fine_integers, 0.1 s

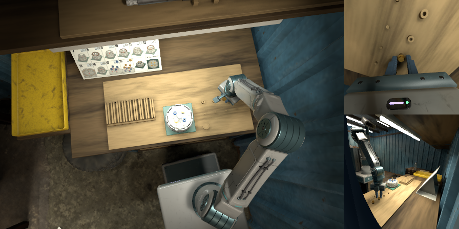R 508 -208 43, 0 -1 -100, 91 42 -1, 24. Base. Camera 284 122 1128, 18 -5 -98, -23 -97 0
50825,-20769,4304,16904,26469,-104,2418,0,0,0

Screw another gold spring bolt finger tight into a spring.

50813,-20786,4323,17020,26396,-104,918,-1,4,4
